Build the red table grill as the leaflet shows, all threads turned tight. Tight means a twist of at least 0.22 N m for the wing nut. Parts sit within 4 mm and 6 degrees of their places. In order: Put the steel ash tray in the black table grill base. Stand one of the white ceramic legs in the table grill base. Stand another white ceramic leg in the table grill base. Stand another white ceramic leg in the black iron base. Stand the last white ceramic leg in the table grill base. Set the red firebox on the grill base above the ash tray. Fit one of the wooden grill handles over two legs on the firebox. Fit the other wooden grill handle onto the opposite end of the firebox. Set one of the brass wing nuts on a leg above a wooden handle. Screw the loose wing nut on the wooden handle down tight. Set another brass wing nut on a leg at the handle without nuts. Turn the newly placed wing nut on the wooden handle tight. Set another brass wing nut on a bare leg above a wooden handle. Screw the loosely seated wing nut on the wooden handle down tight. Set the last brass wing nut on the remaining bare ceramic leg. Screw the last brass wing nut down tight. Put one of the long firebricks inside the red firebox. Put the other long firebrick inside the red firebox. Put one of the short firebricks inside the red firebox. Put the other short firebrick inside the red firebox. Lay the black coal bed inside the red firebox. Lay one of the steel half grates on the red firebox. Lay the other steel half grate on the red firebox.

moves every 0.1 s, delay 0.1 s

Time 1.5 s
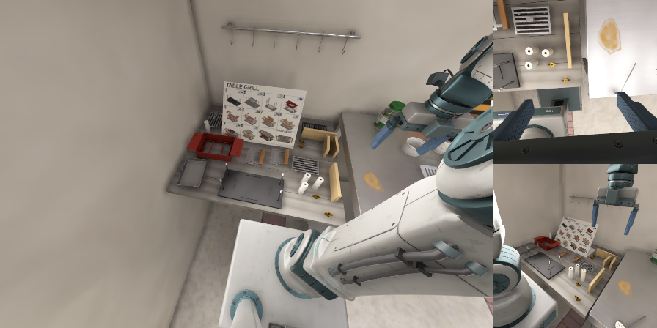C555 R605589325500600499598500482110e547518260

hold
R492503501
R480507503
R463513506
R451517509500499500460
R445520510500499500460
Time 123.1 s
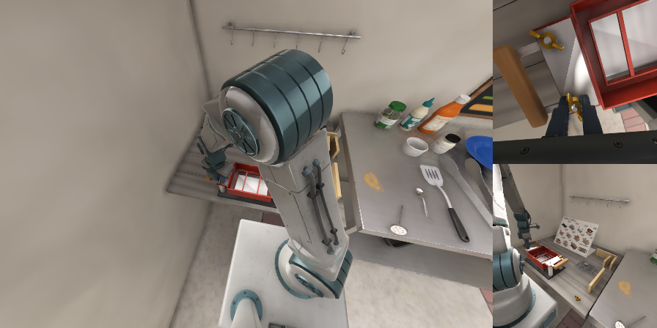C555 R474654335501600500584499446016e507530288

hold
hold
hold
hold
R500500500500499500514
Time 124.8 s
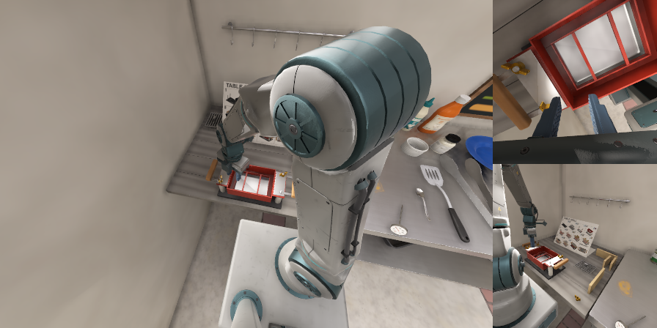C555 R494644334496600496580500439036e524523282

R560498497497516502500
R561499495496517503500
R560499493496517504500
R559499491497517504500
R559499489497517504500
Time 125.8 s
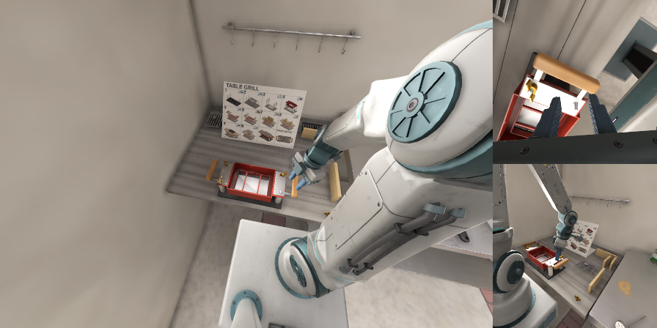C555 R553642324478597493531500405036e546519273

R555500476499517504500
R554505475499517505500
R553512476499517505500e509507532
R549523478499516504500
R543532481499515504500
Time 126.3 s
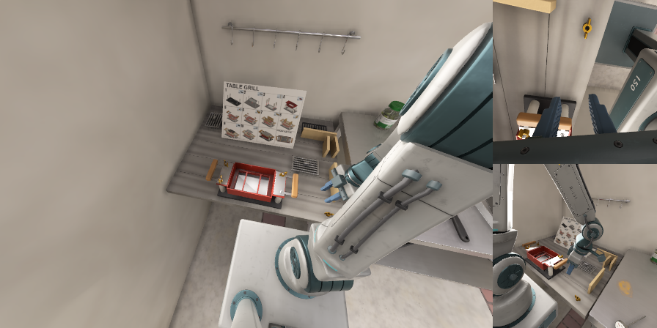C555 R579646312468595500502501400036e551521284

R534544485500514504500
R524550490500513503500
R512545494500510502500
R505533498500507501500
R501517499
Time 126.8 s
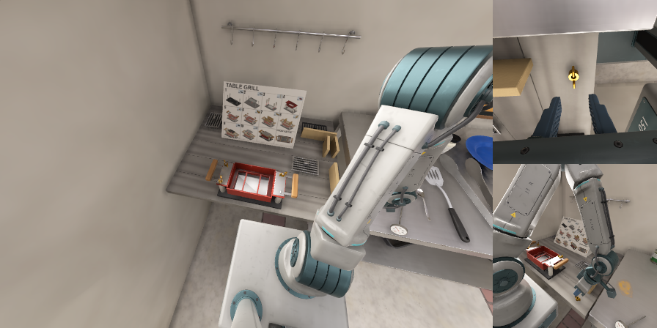C555 R589667307463593507482500402036e569535308

R500506500500502500500
hold
R500500500500500500500
hold
R499506501500500500500
R498517501500501500500
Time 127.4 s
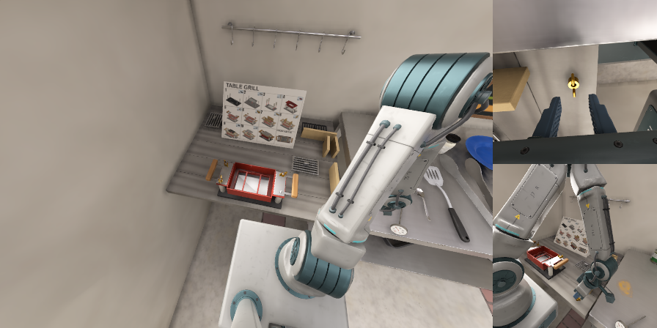C555 R589669307463593507481500402036e571537310

R498525501500502500500
R499525500
R499518500
hold
R500502500
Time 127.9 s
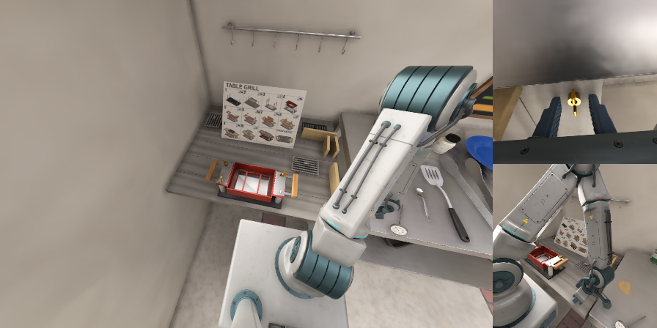C555 R589679308463593508479500402036e577544315

hold
hold
R500501500500500500464
hold
hold
hold
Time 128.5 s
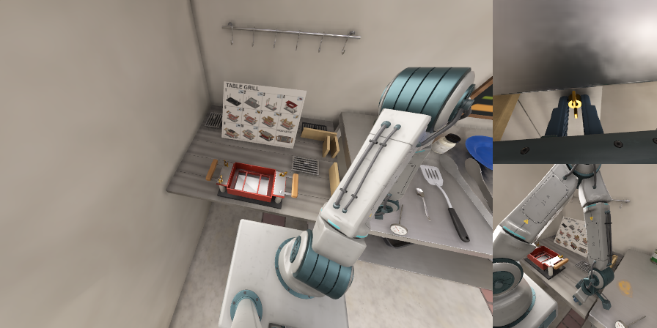C555 R589679308463593508479500402016e577544316

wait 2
R500488501500496500500
R499474500500490500500
R495460500500480500500
R491455500500471500500
R486456502500466500500
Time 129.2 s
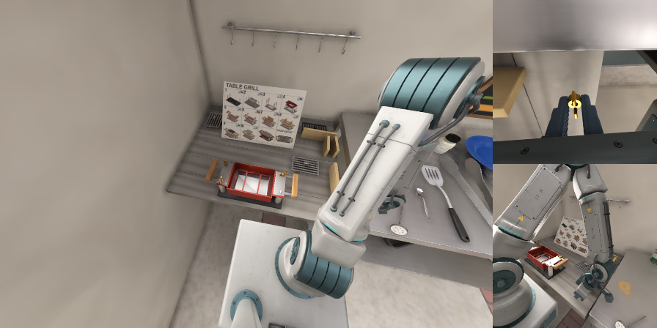C555 R588668308463593501498501400016e566534308

R481461503500465500500e462476472
R476467504500465500500
R472472506499465500500
R469478507499465501500
R468482508500466501500
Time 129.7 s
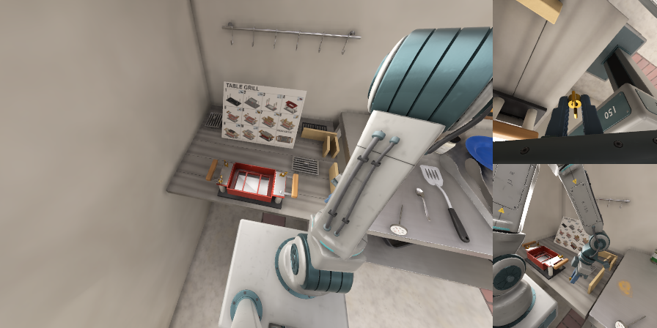C555 R577650310469593480555500416016e550524293

R466487508500466501500
R465490509500466500500
R464494510500465500500
R464495511500466500500
R463496510500466500500
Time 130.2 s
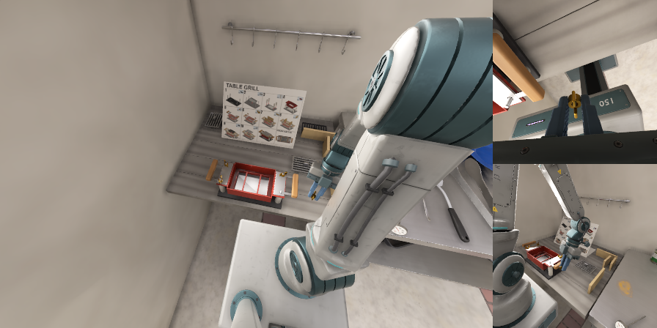C555 R560645314486593465593500463016e543521285

R462497511500466501500
R460499513500466501500
R461502514500468500500
R467506511500474500500
R477509507500481501500
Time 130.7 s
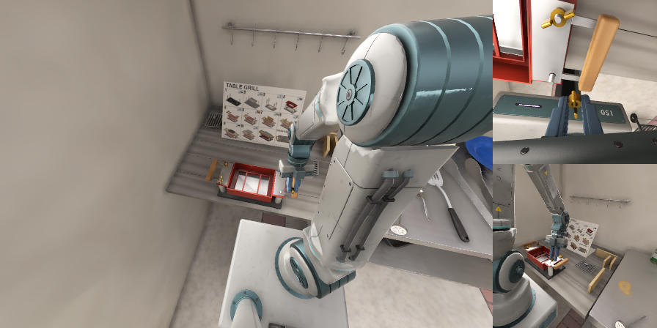C555 R541644320507593463598500519016e535522286

R489507504500490501500
R496503501
R500501500
hold
R501500500500500500500
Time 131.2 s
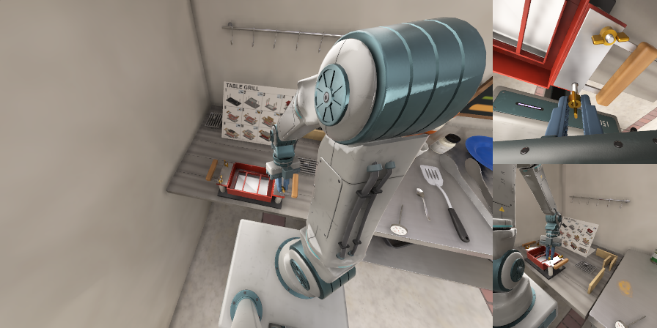C555 R536647321511593464595501531016e533523288

hold
hold
R501499500
hold
hold
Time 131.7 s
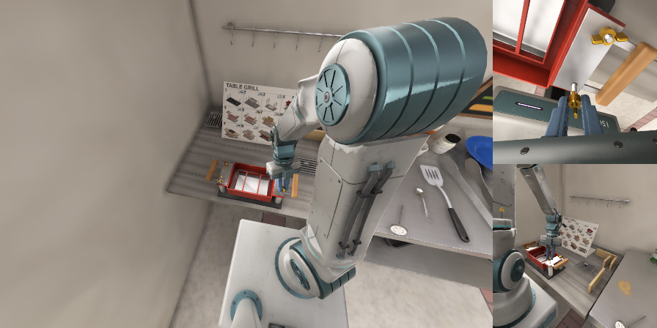C555 R537647321511593464595501532016e533523288

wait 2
R500502499
R500505499
R500506499
R501506499
R501506499
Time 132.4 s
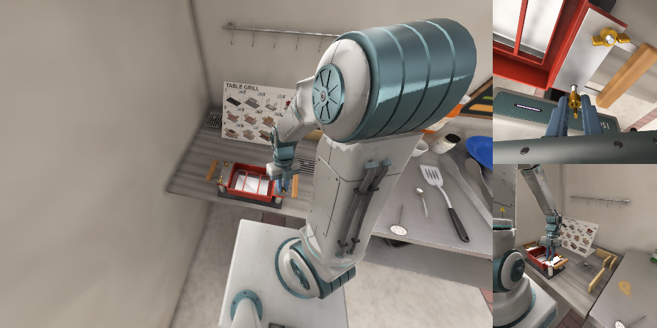C555 R537649321511593464595501532016e532524290

R500506500
R499506501
R500500500
hold
hold
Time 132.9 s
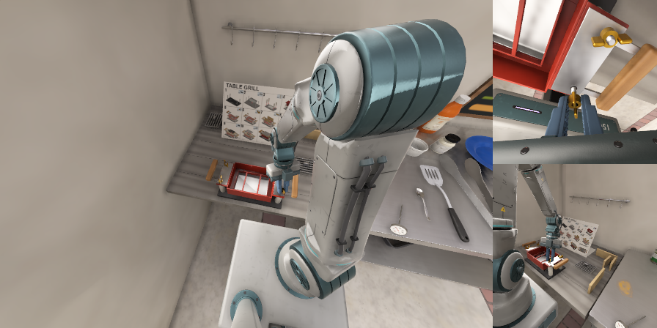C555 R537649321511593464595501532016e532524290

R500500500
hold
hold
R500501501
R500503502
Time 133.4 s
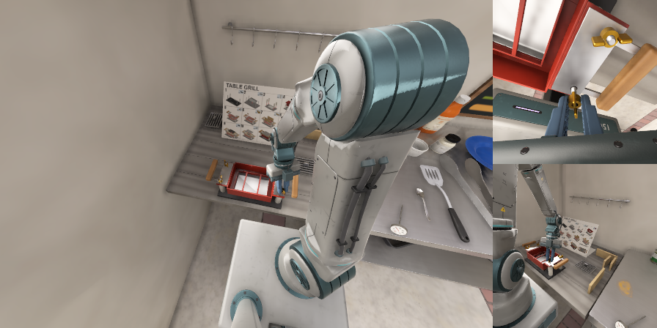C555 R537650321511593464595501532016e532524290

R499503502
R499501500
hold
R499500498
R500500498
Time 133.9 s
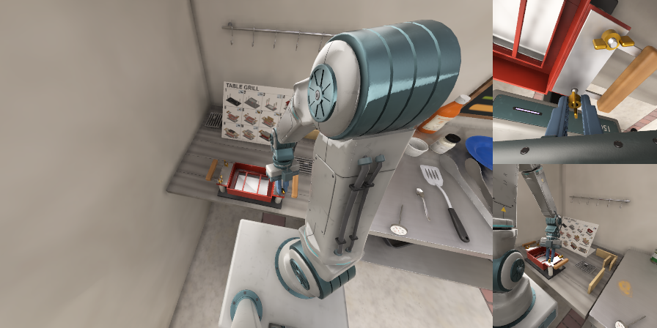C555 R536650321511593464595501532016e532524291

R501500498
R502500498
R502500499
R502500500
R502500501
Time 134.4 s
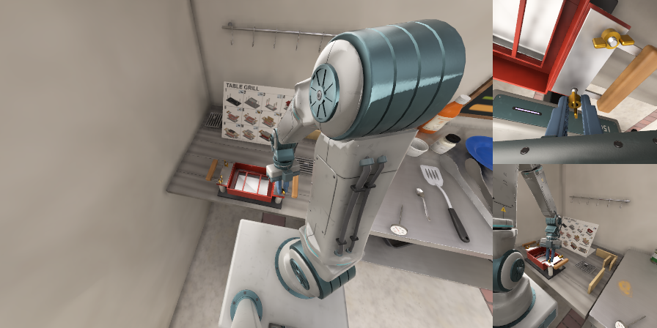C555 R537650321511593464595501531016e532524291

R501500500
R500500500
hold
hold
hold
hold
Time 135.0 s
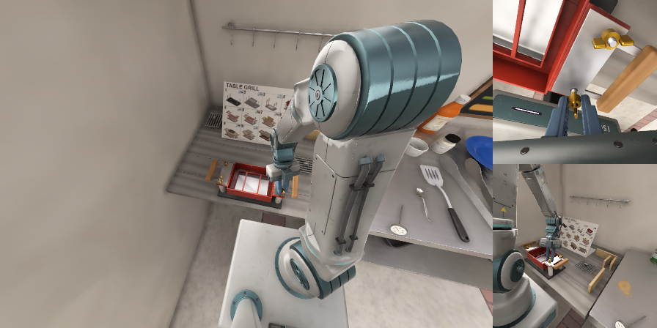C555 R537650321511593464595501532016e532524291

hold
hold
R500501500
R500504500
R500505500
R500504500
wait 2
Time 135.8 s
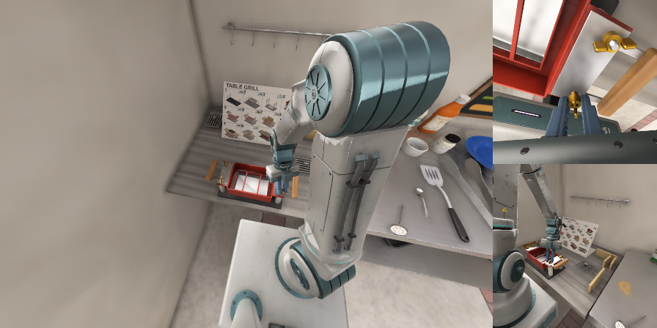C555 R537652321511593464595501531016e531525292

hold
R500500500500499500520
hold
hold
hold
R499502497
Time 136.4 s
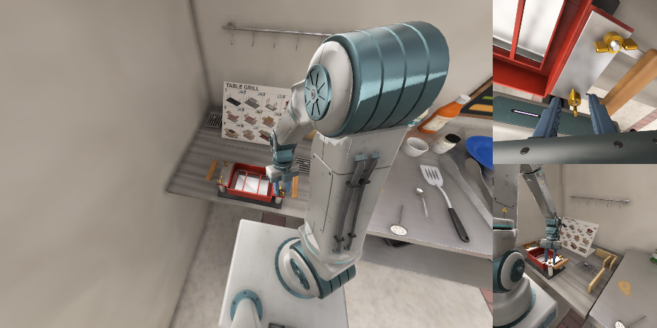C555 R537652321512593464595501532036e531525292

R498505492
R497506487
R496503484
R492500486
R486500487
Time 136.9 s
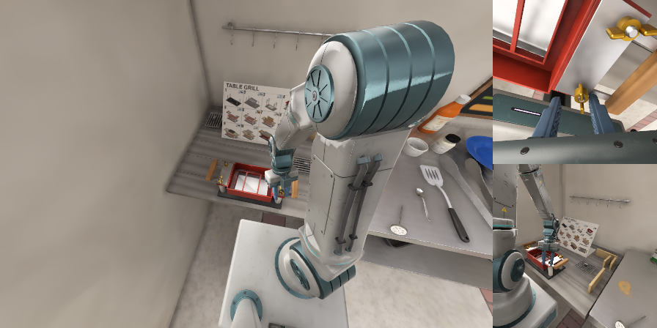C555 R535654315512593464595500532036e531524290

R482501495
R482500501
R483500509
R487500521
R493501527
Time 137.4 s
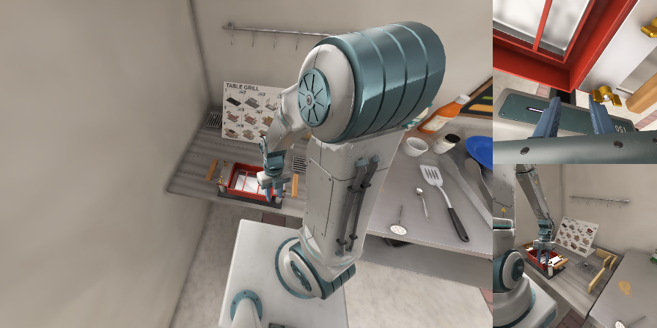C555 R527654318512593464595500532036e528525292

R499501524
R507500518501500500500
R515500513
R519500506
R519500499
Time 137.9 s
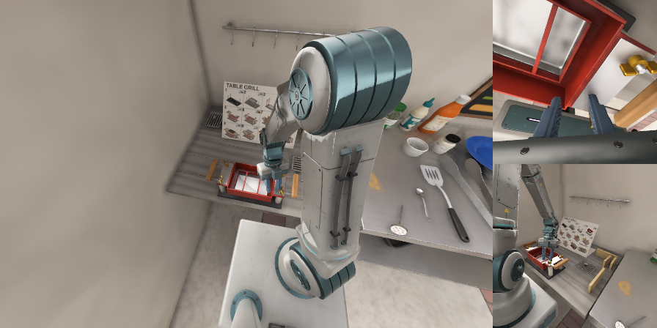C555 R531654325512593464595500532035e528527296

R516500489
R513500478
R508500474
R502500476
R494500483
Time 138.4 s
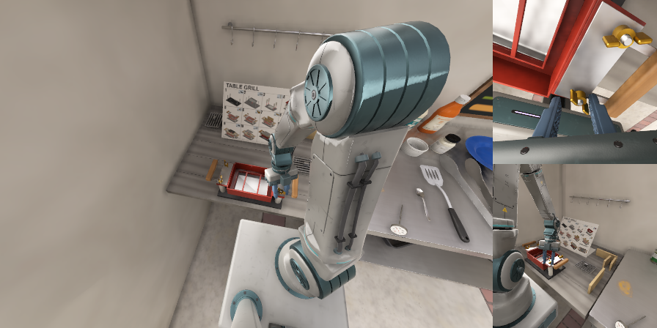C555 R536654317512593465595500532036e531524291

R485500489
R481500494
R482500501
R484500511
R488501522
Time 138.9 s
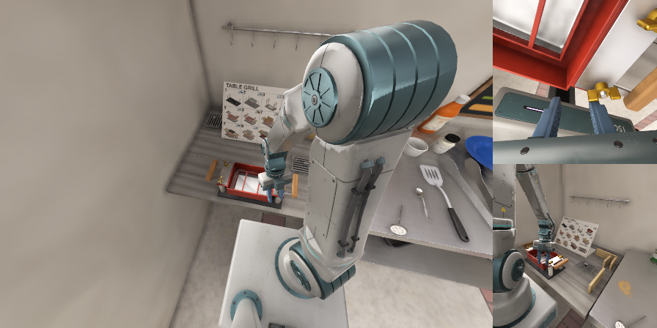C555 R529654315512593464595500532036e529524291

R492501526
R498501523
R507500517
R516500513
R519500506
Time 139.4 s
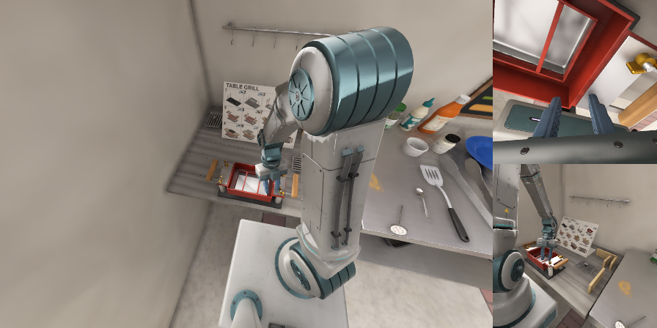C555 R529654325512593464595500532035e528527296

R519500499
R516500488
R513500478
R508500474
R502500476
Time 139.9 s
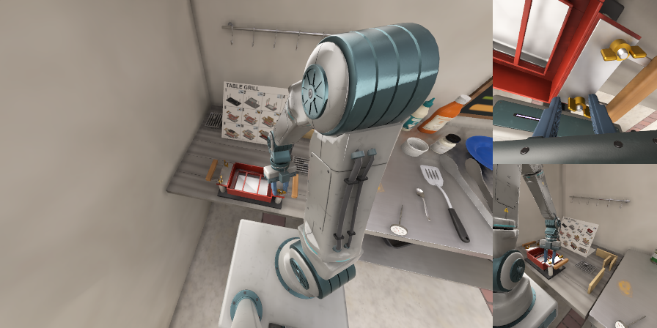C555 R536654319512593465595500532036e532525292

R493500484
R485500488
R481500495
R482500501
R484500511
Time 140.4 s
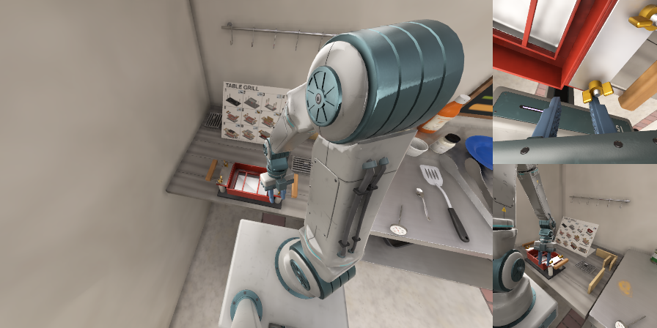C555 R530654314512593465595500532036e530524290

R488501521e489506512
R492501526e489507514
R498500524
R507500517
R516500511
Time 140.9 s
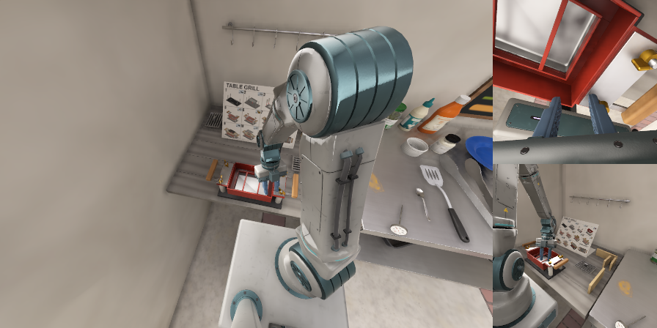C555 R527654324512593464595500532035e527527295

R519500505
R519500499
R515500491
R511500484
R508500485
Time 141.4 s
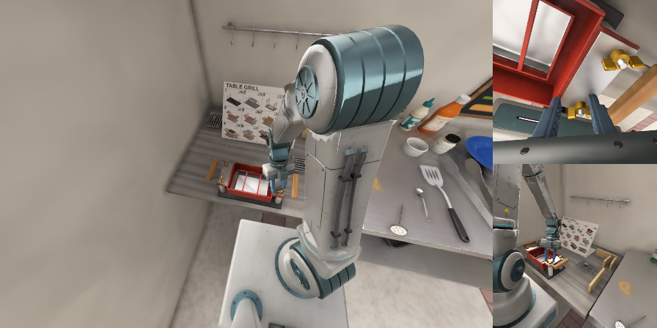C555 R535654322512593465595500532036e530526294

R507500493
R505500501
hold
hold
hold
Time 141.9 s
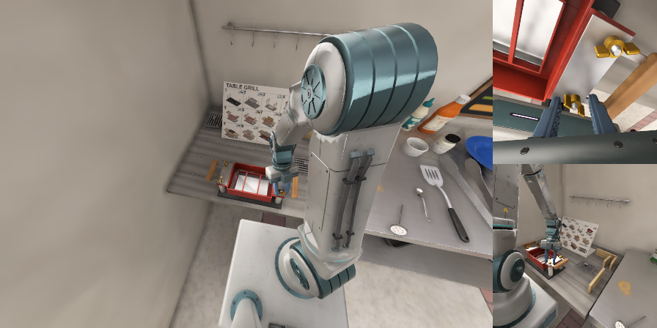C555 R537654321512593465595500532036e531526294

R500500500500500500464
hold
hold
R501500499
R501500499500502500500
R501500499500514500500
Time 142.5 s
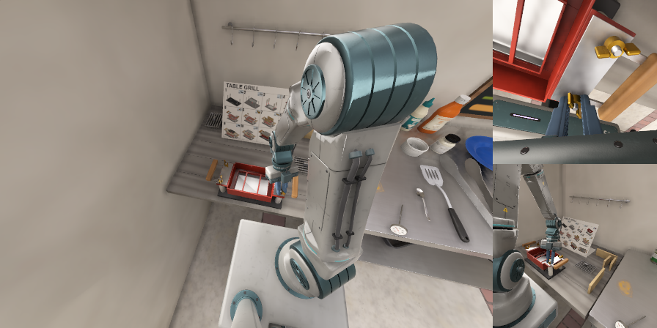C555 R537654321512593465595500532015e531526294

R500500499500526500500
R500500499499534500500
R500500499499536500500
R500500500500536500500
R500500500500536500500
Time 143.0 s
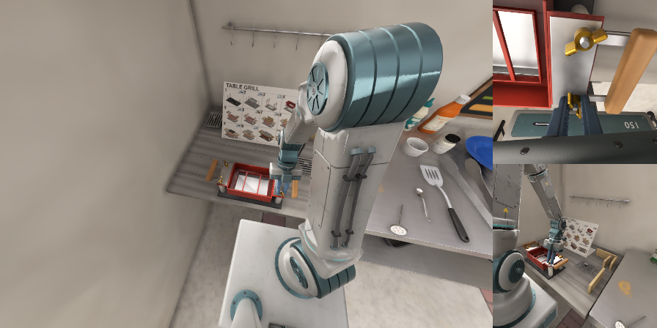C555 R536654321495593463599500485015e534525295

R500500500500536500500
R500500500500537500500
R500500500500537501500
R500500501500536501500
R500500500500497500500
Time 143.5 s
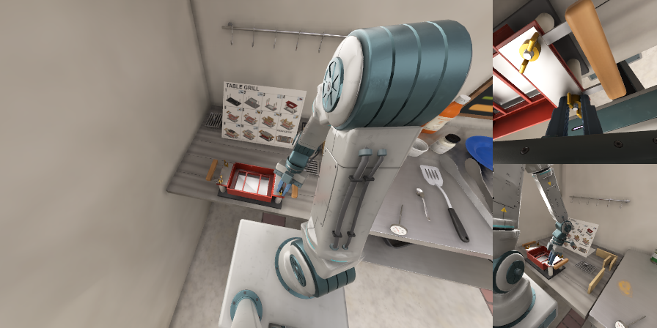C555 R536654321475593472574500433016e538524293

R501500500500485500500
hold
R500500500
hold
R500500500500499500514
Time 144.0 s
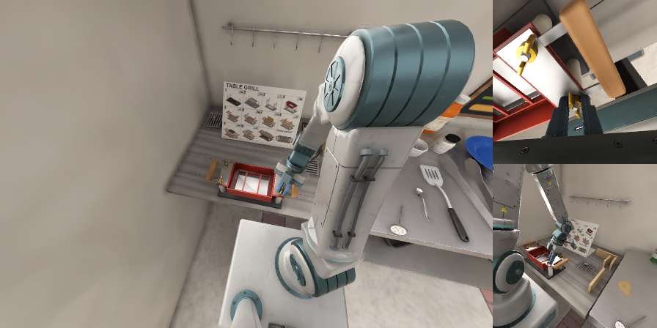C555 R536654321478593470579499439015e537525294

hold
hold
hold
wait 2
R502486500501500500500
R507475501501499500507
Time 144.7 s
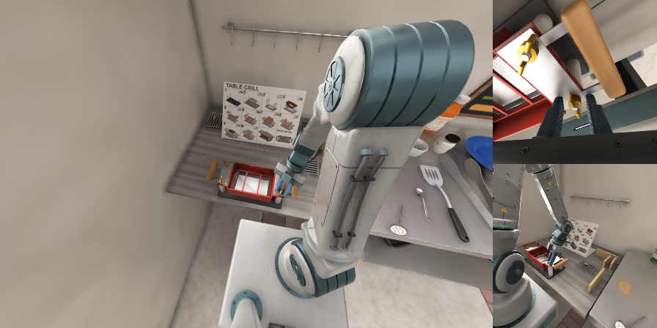C555 R536654321478593470579499439029e538524292

R527478505504495498500
R548492510506492496500
R561503514507489495500
R563509514508487494500
R562512514509486494500
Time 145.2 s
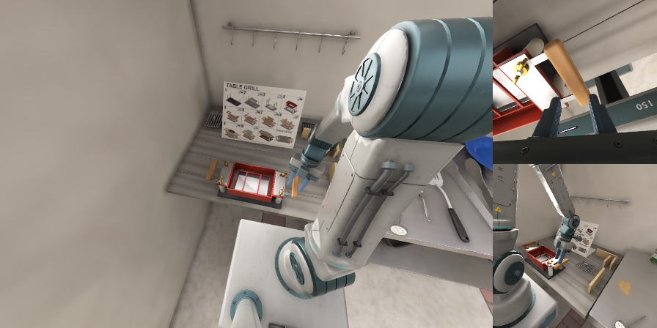C555 R555648325485596476586500449036e543523289

R562513514510486494500
R563514514510487495500
R562514514510487496500
R561514515510487496500
R558513514510488496500
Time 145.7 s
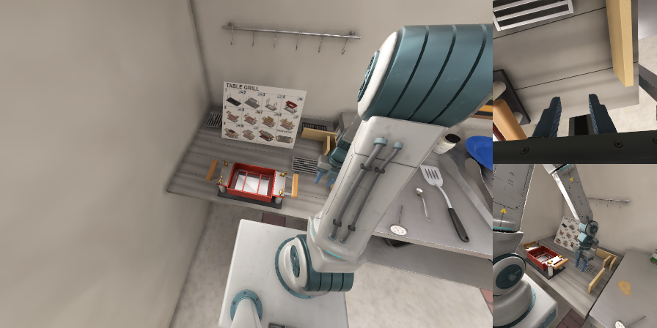C555 R585654333496599490595501470036e553527299

R548511511508491497500
R535508508505494499500e519508511
R518504505503497499500
hold
R500500500
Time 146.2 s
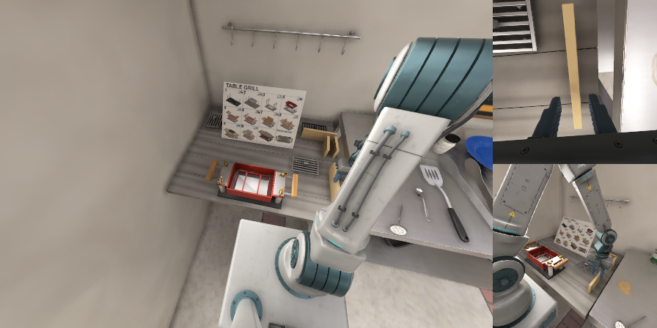C555 R603658337500600500598500482036e561530303

hold
hold
R499512499
R498522498
R499526498
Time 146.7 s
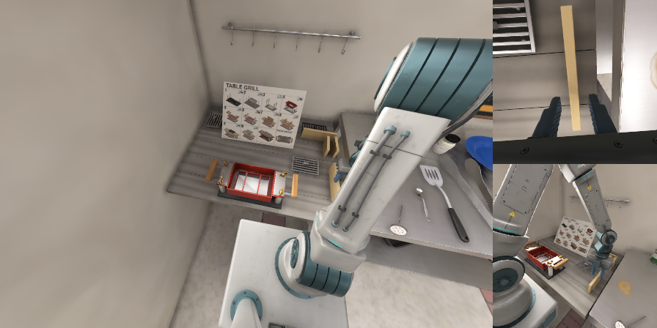C555 R603661337500600500598500481036e563532306

R500521499500501500500
R500512500
hold
R500500500
R500500499500500500464
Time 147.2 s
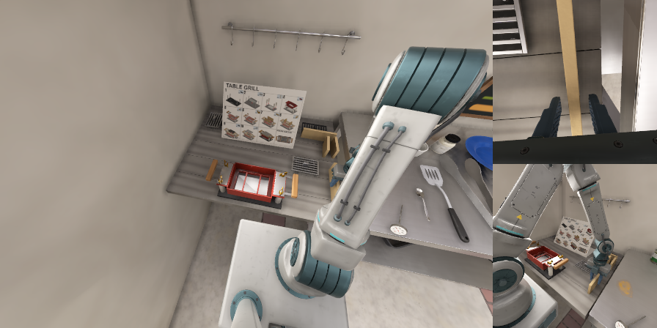C555 R603668337500600500598500481036e565535309

R500500500
hold
hold
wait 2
R499486500500497500500
R497471501500494500500
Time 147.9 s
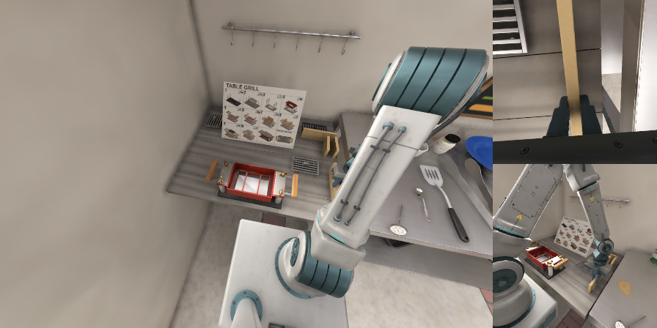C555 R603668337500600500598500481014e565534308

R487456503500487500500
R476450504500481500500
R463453507500477500500
R454460508500475500500
R448468510500474500500
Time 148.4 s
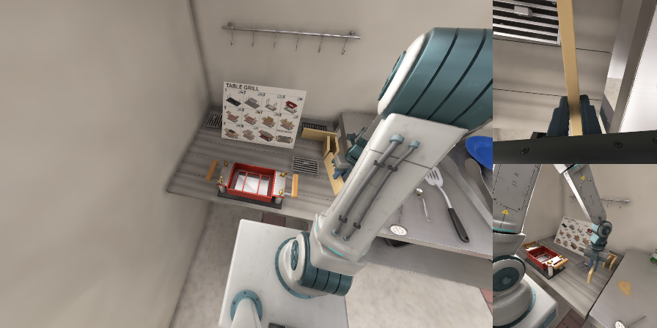C555 R592647339500600500600500509014e553523290

R445473511501473500500
R443478510501473501500
R442481510500472501500
R442482511500472501500
R441483512500472500500
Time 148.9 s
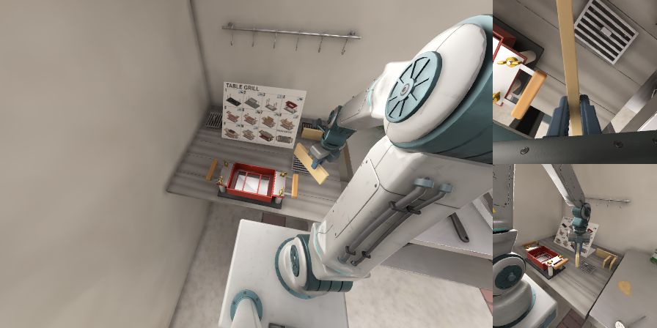C555 R564635343500600499584500554014e546520278

R441484511500472500500
R440486511501472501500
R440490511501473501500
R441496511500474501500
R445510510500476500500
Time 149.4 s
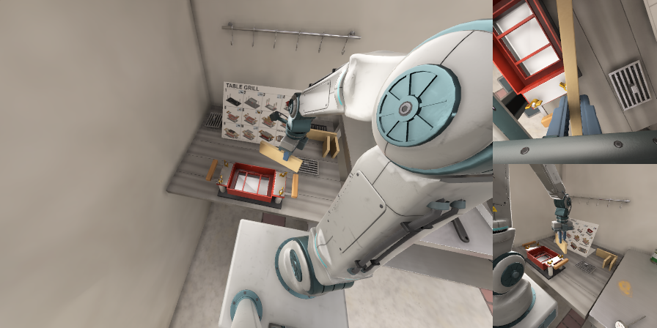C555 R534629349500600500550500587014e541520278

R453524509500478501500
R470530505500483501500
R486527503500488501500
R496516501
R500506500
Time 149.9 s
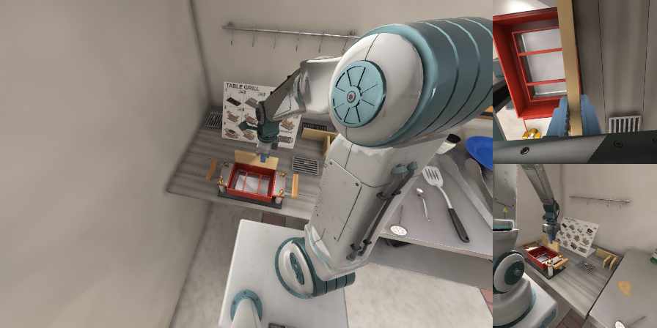C555 R518640352500600499521501598014e536523289

hold
hold
hold
R501502498502499504500
R501504497502499508500
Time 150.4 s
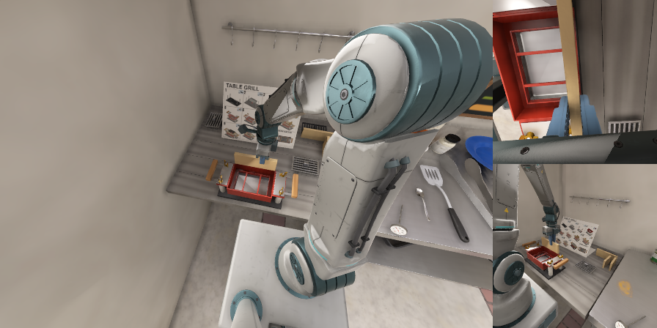C555 R518641352500600500521500598014e537523289

R502507497502499507500
R501507499
R501506499
R502504499
R502504499500500496500
